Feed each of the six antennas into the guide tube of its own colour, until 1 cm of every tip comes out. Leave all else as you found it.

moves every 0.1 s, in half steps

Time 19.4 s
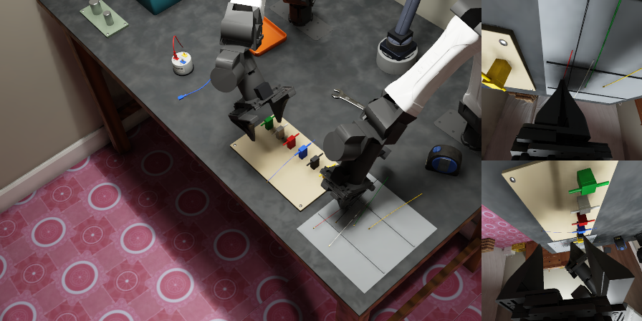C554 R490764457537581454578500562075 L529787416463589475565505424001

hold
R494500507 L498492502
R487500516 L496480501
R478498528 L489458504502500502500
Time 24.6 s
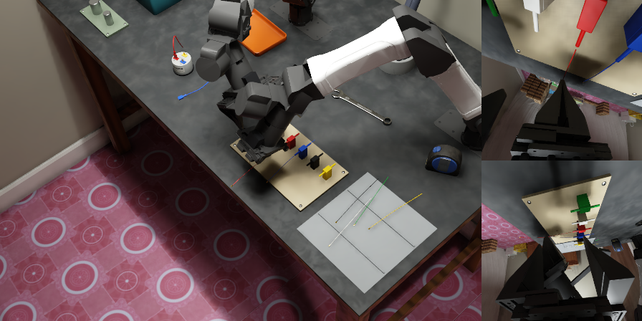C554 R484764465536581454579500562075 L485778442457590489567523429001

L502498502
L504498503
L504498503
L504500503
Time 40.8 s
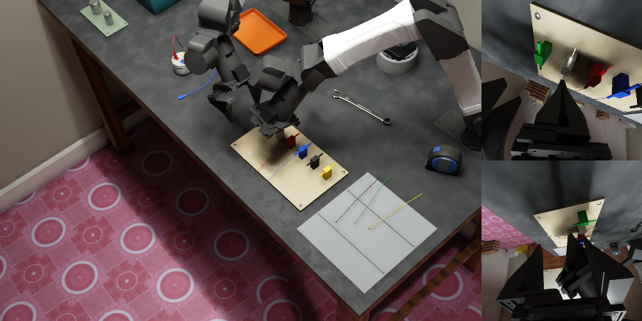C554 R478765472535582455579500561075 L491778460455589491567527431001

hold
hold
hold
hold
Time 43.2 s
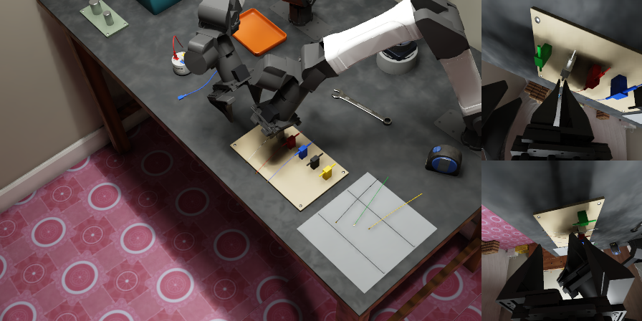C554 R478765472535582455579500561075 L492778460455589491567527430007

L520480494
L536470485
L555470472496496497500
L572478456493492494500
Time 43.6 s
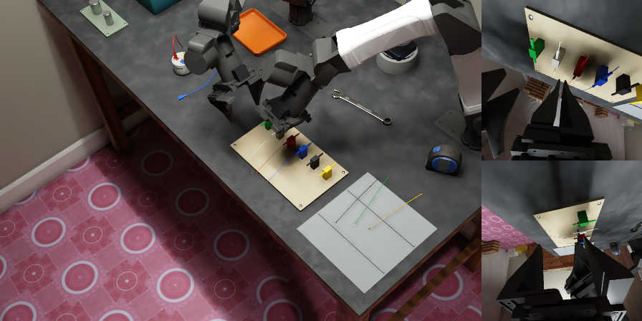C554 R478765472535582455579500561075 L499773457456589489568526431007

L587488446489490492500
L598498443487488491500
L600504439487488491500
L601510437488488489500
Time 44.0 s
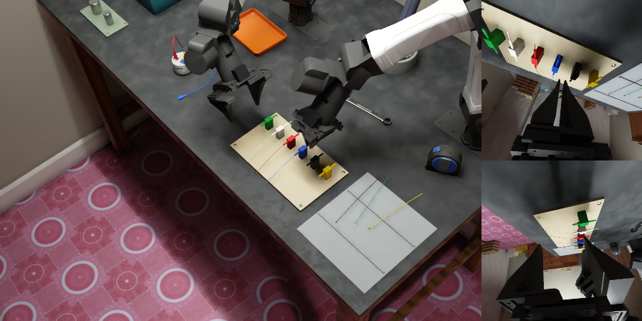C554 R478765472535582455579500561075 L516773445461590479574517435007

L599510435488488489492
L603508435487486491500
L603508437489488492500
L603514437490488490500
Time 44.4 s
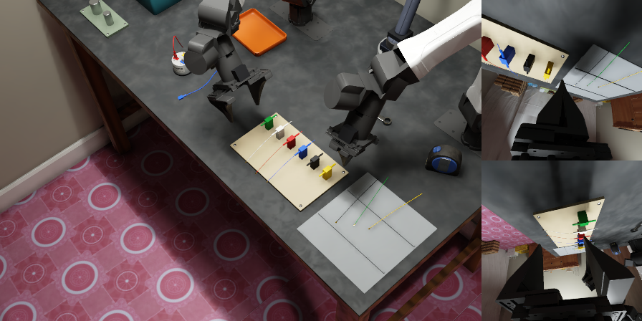C554 R478765472535582455579500561075 L535775433468590470580508440000

L589522443491490492509
L571532451493492494500
L548534463
L530528475
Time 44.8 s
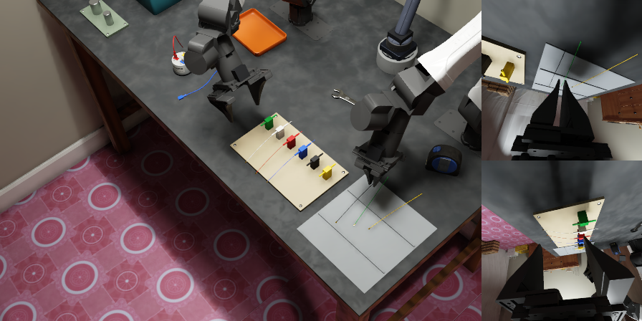C554 R478765472535582455579500561075 L547780425473590465583503444008

L517518485
hold
hold
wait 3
L498502498
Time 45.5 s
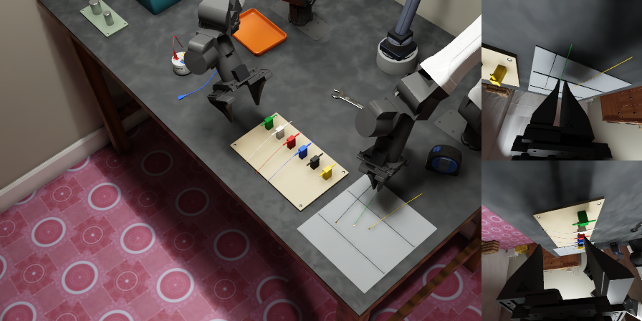C554 R478765472535582455579500561075 L548782423473590465583503444008

L497504495
L494510491500500500500
L492518488
L492520490
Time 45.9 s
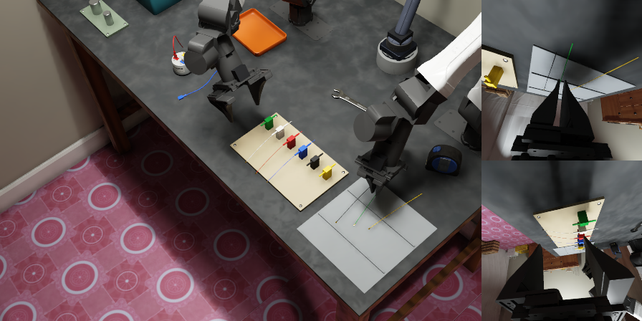C554 R478765472535582455579500561075 L547784422473590465583503444008

L491520492
L493514494500500500500
L496510497
hold
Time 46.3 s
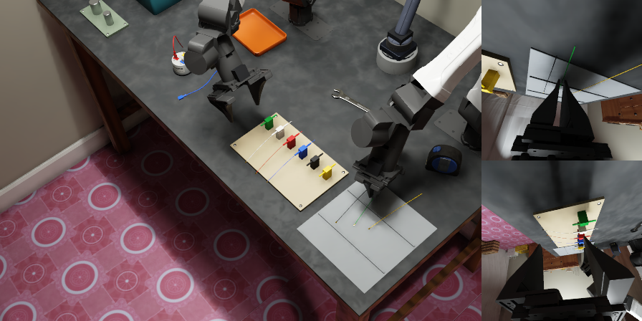C554 R478765472535582455579500561075 L546786421473590465583503444008

hold
hold
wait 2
L498502500500500500497
hold
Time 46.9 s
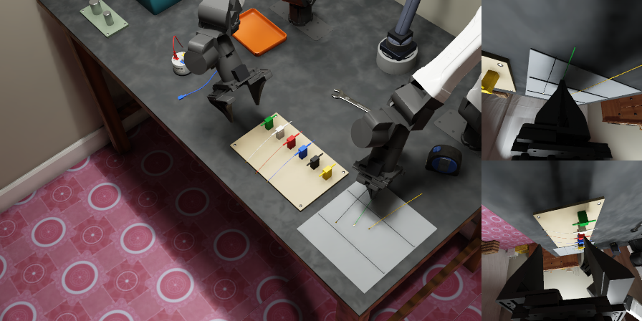C554 R478765472535582455579500561075 L546787421473590465583503444001

hold
hold
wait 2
R497498504 L498490500
R494498509 L496478501
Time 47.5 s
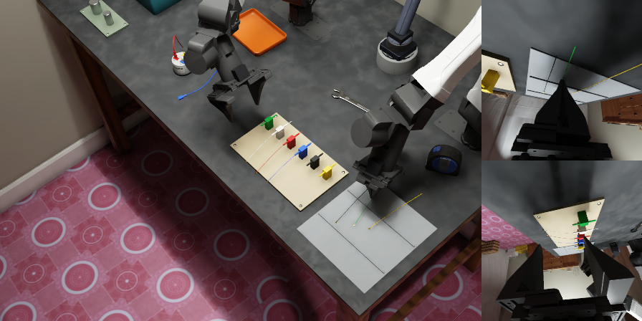C554 R477765472535582454579500561075 L546786421473590465583503444001

R488498518 L487456505502500502500
R480500527500498500500 L473438511504502503500
R476498530 L447430522509504508500
R476498530 L422438531514508511500
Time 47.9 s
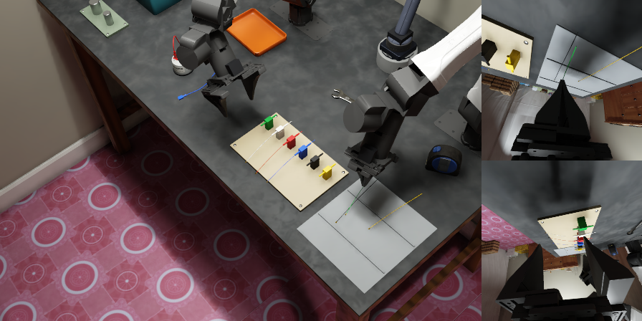C554 R474765477535582455579501562075 L539774424469590469582508443001

R481496525 L400458541518510514500
R488496518 L386478546520510514500
R494498509 L382492549520510514500
L380496549520510514500
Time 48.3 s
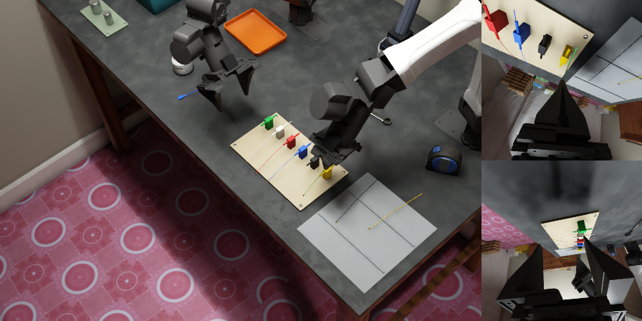C554 R471765480535582455579501562075 L519770432460590482576522439001

L376496546520510514500
L374498546519510516500
L374500546517510516500
L379500544517510516500
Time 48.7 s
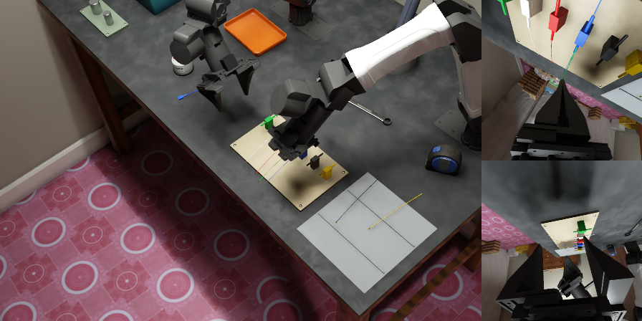C554 R471765480535582455579501562075 L496770441451587496570536438001

L377498544517510516500
L379500542516508513500
L384516539511506508500
L400534539
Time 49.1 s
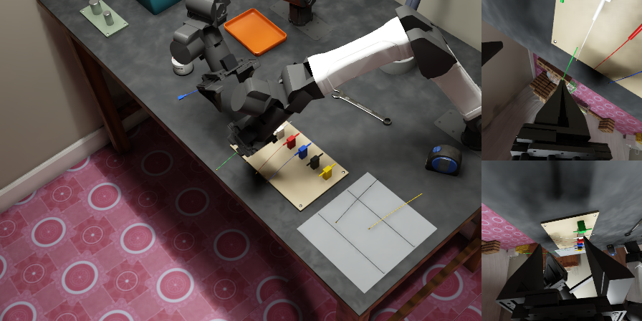C554 R471765480535582455579501562075 L474771449445583506564546438001

L437542538
L474540536
L500528531
L510516522500500502500
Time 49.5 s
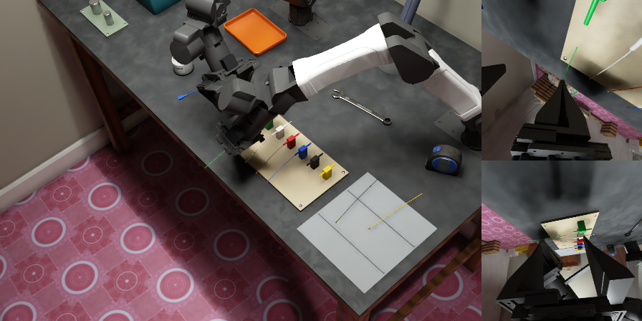C554 R471765480535582455579501562075 L469778455445583506564546438001

L512506513
L505500505
hold
hold
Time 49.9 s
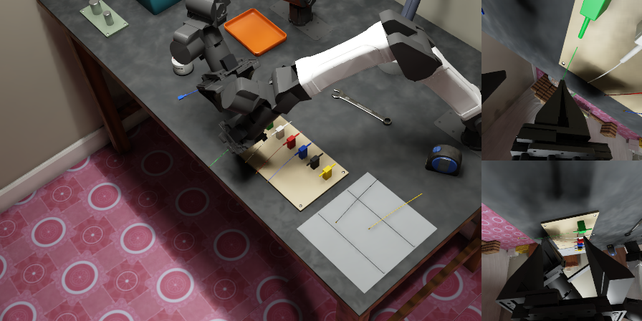C554 R471765480535582455579501562075 L471778456445583506563546438001

hold
hold
hold
hold
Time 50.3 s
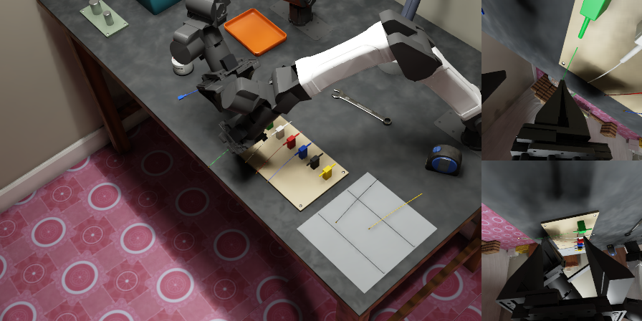C554 R471765480535582455579501562075 L471778456445583506563546438001

hold
hold
hold
hold
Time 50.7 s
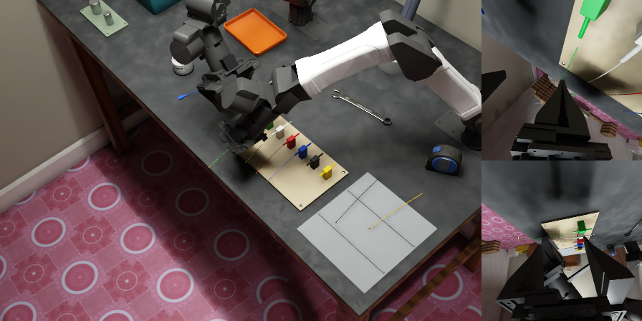C554 R471765480535582455579501562075 L471778456445583506563546438001

hold
hold
hold
hold
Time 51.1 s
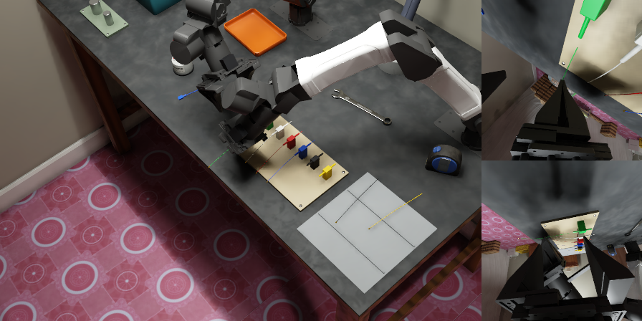C554 R471765480535582455579501562075 L471778456445583506563546438001

hold
L500498502
L503498505
L505500507
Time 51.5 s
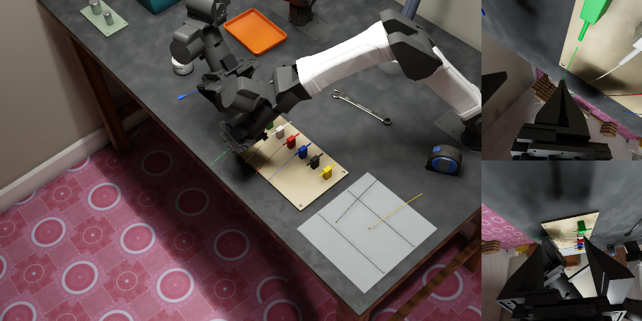C554 R471765480535582455579501562075 L471778457445583506563546438001

hold
L501498504
hold
hold
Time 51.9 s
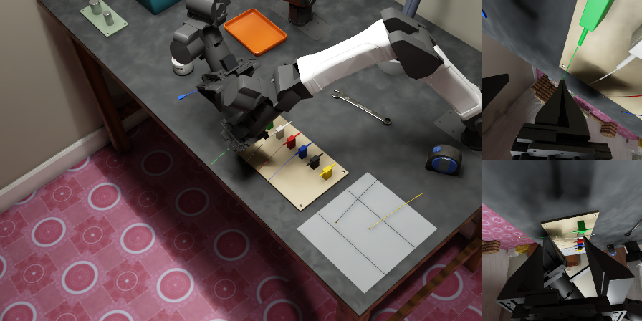C554 R471765480535582455579501562075 L472778457445583506563546438001

hold
hold
hold
hold
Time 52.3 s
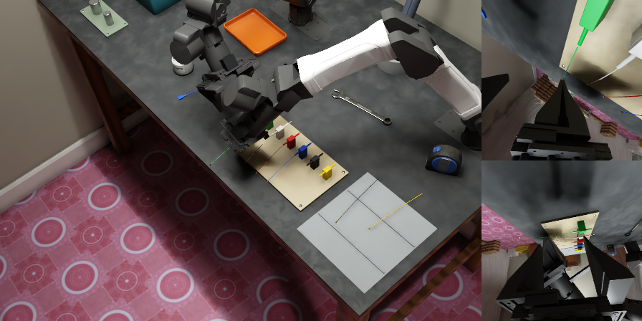C554 R471765480535582455579501562075 L472778457445583506563546438001

hold
L502498500
L504498503
L505500505
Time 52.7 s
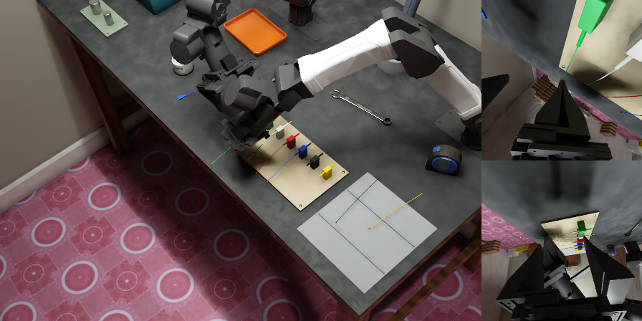C554 R471765480535582455579501562075 L472778458445583506563546438001

L503500505
hold
L500498502
hold
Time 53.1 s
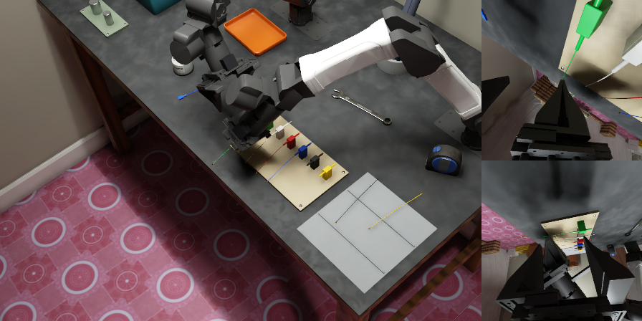C554 R471765480535582455579501562075 L473778458445583506563546438001

hold
hold
hold
hold
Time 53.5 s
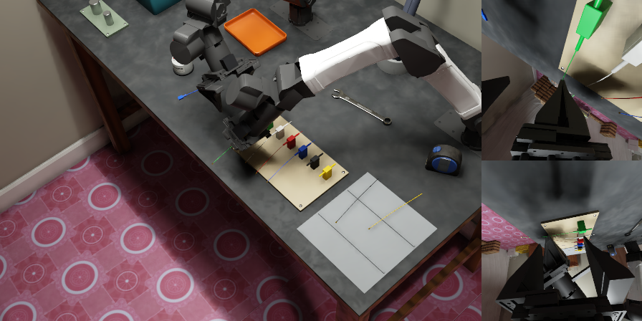C554 R471765480535582455579501562075 L473779458445583506563546438001

hold
hold
hold
hold
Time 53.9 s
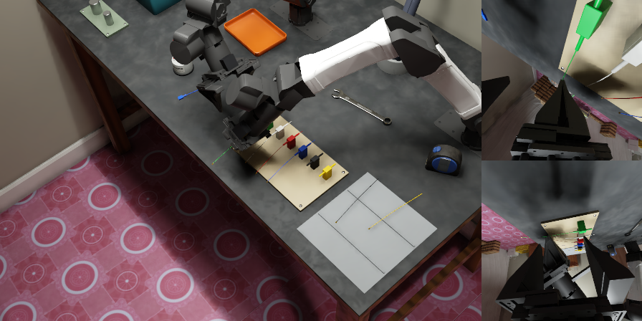C554 R471765480535582455579501562075 L473779458445583506563546438001

L502498502
L505498503
L513498509
L520500514
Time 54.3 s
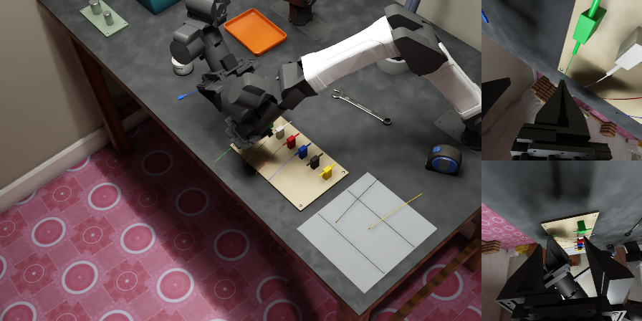C554 R471765480535582455579501562075 L474778459445583506563546438001

L526500522
L530500524
L531500527
L532500525
